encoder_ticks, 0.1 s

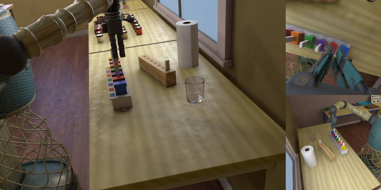R joints 110 50 87 109 107 98 -129, 677 -208 220, 0 0 -100, 16 -99 0, 10. Torso joints 554. Camera 802 -1383 604, -3 89 -45, 99 -2 -11
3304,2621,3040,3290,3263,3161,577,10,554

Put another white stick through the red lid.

3301,2622,3038,3293,3259,3156,577,7,554
